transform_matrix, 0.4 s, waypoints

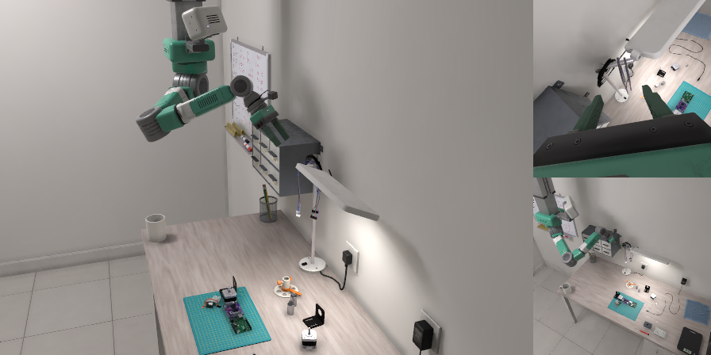R 523 198 506, 44 48 -76, 74 -67 1, 69. Base. Camera 2054 -397 1008, -88 31 -36, 33 94 0
matrix: 0.510 0.739 0.440 0.523 0.566 -0.674 0.476 0.198 0.648 0.006 -0.762 0.506; gripper: 0.069
base: 0.000 0.000 0.000

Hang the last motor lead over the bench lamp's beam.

matrix: 0.515 0.740 0.433 0.485 0.568 -0.673 0.474 0.156 0.642 0.002 -0.767 0.510; gripper: 0.088
